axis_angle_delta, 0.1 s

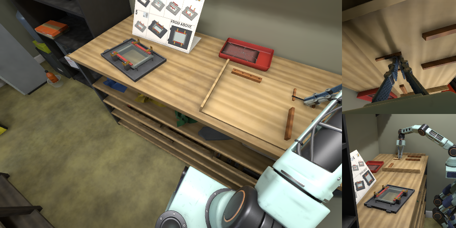R 604 -169 912, 0 43 -90, -100 0 0, 11. Base. Head 30 58. Camera -21 170 1392, 46 27 -85, 51 -86 0

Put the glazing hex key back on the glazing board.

position: 0.0 0.0 0.0; rotation: -1.00 0.07 0.00 0.4; gripper: 1.9
base: 0.0 0.0 0.0
